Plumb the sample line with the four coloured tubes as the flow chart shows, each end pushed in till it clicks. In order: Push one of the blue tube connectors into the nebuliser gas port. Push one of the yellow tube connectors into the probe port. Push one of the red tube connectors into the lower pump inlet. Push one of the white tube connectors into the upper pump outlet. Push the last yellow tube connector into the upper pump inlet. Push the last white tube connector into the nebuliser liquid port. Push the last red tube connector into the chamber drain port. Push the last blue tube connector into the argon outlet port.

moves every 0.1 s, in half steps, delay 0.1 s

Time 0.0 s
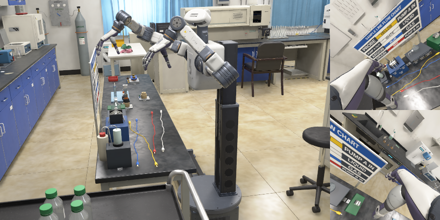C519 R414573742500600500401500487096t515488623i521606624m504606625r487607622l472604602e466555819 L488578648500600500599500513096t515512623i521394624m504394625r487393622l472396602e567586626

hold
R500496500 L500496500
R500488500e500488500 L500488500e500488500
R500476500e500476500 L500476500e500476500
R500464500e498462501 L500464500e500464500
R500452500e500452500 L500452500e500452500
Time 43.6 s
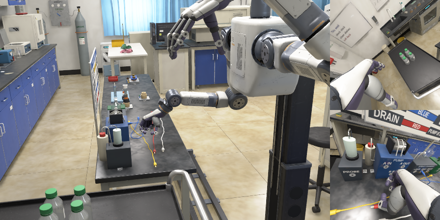C519 R475659624488594468406500535011t517528607i518566608m506543574r490540566l479539559e585621650 L517530446500600500599500512096t515512623i521394624m504394625r487393622l472396602e595538423

R522534379500436500500
R516554404500444500500
R511560427500454500500
R507558452498470501500
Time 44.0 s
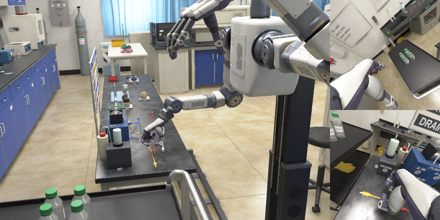C519 R480666602502594465400501496011t517528607i518566608m506543574r490540566l479539559e579620655 L517530446500600500599500512096t515512623i521394624m504394625r487393622l472396602e595538423

R505546466498486501500
R502530483
R501516494
R500506500500500500500
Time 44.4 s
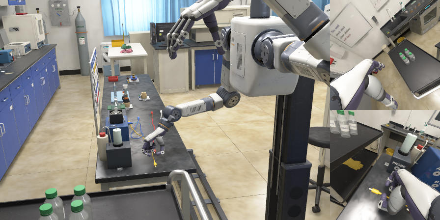C519 R481674597505594465401500487011t517528607i518566608m506543574r490540566l479539559e576620655 L517530446500600500599500512096t515512623i521394624m504394625r487393622l472396602e595538423

R500504500
hold
hold
hold
R504510485
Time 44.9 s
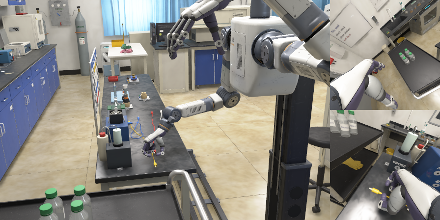C519 R481674597505594465401500486011t517528607i518566608m506543574r490540566l479539559e576620654 L517530446500600500599500512096t515512623i521394624m504394625r487393622l472396602e595538423

R507522472
R509534468
R504536479
R503532490
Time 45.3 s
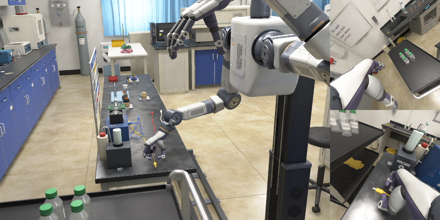C519 R482679592505594465401500486011t517528607i518566608m506543574r490540566l479539559e576622650 L517530446500600500599500512096t515512623i521394624m504394625r487393622l472396602e595538423

R500524497
R500514500
hold
hold
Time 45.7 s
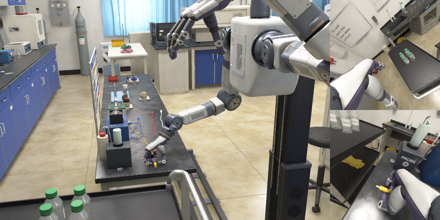C519 R482683591505594465401500486012t517528606i518566608m506543574r490540566l479539559e576622649 L517530446500600500599500512096t515512623i521394624m504394625r487393622l472396602e595538423

hold
Rt500505500i500495500
hold
Ri501495500
Ri501495500
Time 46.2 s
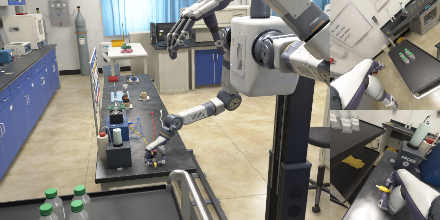C519 R482683591505594465401500486006t518531606i518563608m506543574r490540566l479539559e576622649 L517530446500600500599500512096t515512623i521394624m504394625r487393622l472396602e595538423

Ri501495500
Rt499501500i500495500
Rt500498500i500499500
Rt500503498i500497498m500500499r500500499l500500499
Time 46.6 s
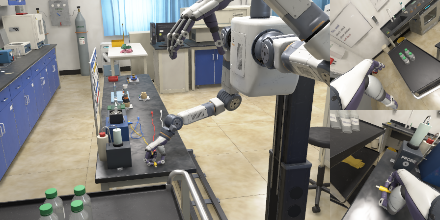C519 R482683591505594465401500486002t518533606i519558608m506543574r490540566l479539559e576622649 L517530446500600500599500512096t515512623i521394624m504394625r487393622l472396602e595538423

Rt501507496i501494496m500500497r500500497l500500497
Rt501510495i502492495
Rt501508497m500500497r500500497l501500497
Rt501505499i501493498m500500497r500500497
